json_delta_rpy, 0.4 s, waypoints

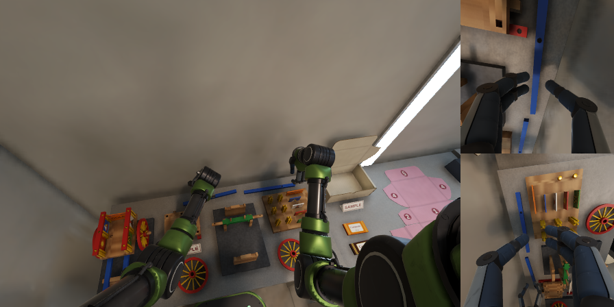R 538 -366 1033, 0 0 -100, -100 0 0, 25, tips 0 -22 145, 12 21 146, -12 21 146. L 606 0 892, 0 0 -100, 100 9 0, 25, tips 0 22 146, 12 -21 146, -12 -20 146. Base. Head -10 51. Camera 109 -15 1793, 61 -11 -78, -17 -98 0

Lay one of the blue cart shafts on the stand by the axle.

{"right": {"position": {"x": 0.2, "y": 0.0, "z": 0.0}, "thumb": {"thumb_x": 0.0, "thumb_y": -0.3, "thumb_z": 0.1}, "index": {"index_x": 0.0, "index_y": -0.2, "index_z": -0.1}, "middle": {"middle_x": 0.0, "middle_y": -0.2, "middle_z": -0.1}}, "left": {"position": {"x": -1.9, "y": -0.3, "z": -54.5}, "rotation": {"roll": 0.6, "pitch": 0.1, "yaw": 0.4}, "thumb": {"thumb_x": 0.0, "thumb_y": -0.9, "thumb_z": -0.7}, "index": {"index_x": 0.0, "index_y": -0.3, "index_z": 0.1}, "middle": {"middle_x": 0.0, "middle_y": -0.1, "middle_z": -0.1}}}
